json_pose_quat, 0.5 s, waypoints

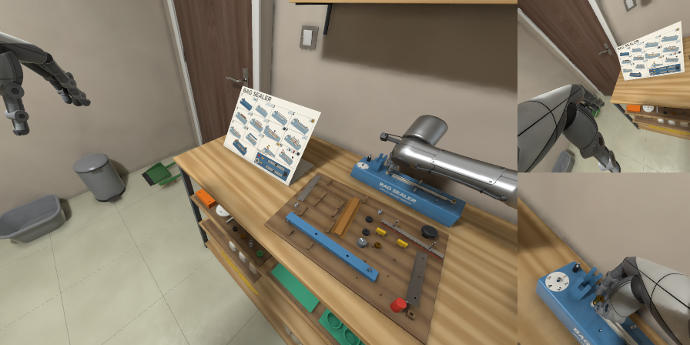R 760 -457 95, 3 -1 -100, 86 -50 3, 8, tips 16 37 134, 26 62 136, 7 59 135, -11 47 60. L 472 399 414, 0 0 -100, -100 0 0, 104, tips 9 10 133, 25 -112 135, 6 -113 135, -11 -113 131. Base. Camera 139 5 569, 76 5 -65, 6 -100 0
{"right": {"position": [0.760, -0.457, 0.095], "rotation": [0.012, 0.866, 0.499, 0.009], "gripper": 0.008, "thumb": [0.016, 0.037, 0.134], "index": [0.026, 0.062, 0.136], "middle": [0.007, 0.059, 0.135], "ring": [-0.011, 0.047, 0.060]}, "left": {"position": [0.472, 0.399, 0.414], "rotation": [0.001, 0.707, -0.707, -0.001], "gripper": 0.104, "thumb": [0.009, 0.010, 0.133], "index": [0.025, -0.112, 0.135], "middle": [0.006, -0.113, 0.135], "ring": [-0.011, -0.113, 0.131]}, "base": [0.000, 0.000, 0.000]}

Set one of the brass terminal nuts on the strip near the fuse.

{"right": {"position": [0.760, -0.456, 0.085], "rotation": [0.009, 0.864, 0.503, 0.006], "gripper": 0.000, "thumb": [0.014, 0.052, 0.129], "index": [0.024, 0.054, 0.132], "middle": [0.007, 0.057, 0.134]}, "left": {"position": [0.473, 0.400, 0.413], "rotation": [0.000, 0.707, -0.707, 0.000]}}
